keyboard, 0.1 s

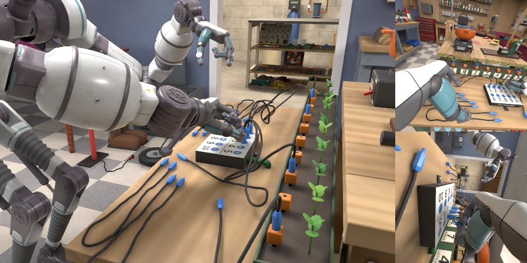R 120 323 835, 89 44 11, -4 -17 98, 0, tips 27 42 133, 27 67 135, 9 56 78. L 61 211 1205, -7 77 -64, -99 0 11, 50, tips 21 -10 153, 22 -106 155, 9 -54 92. Base. Camera 409, 0 37 93, 100 0 0

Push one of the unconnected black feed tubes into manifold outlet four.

R> d1 s1 thumb 0 0 1 index 0 1 1 L> x1
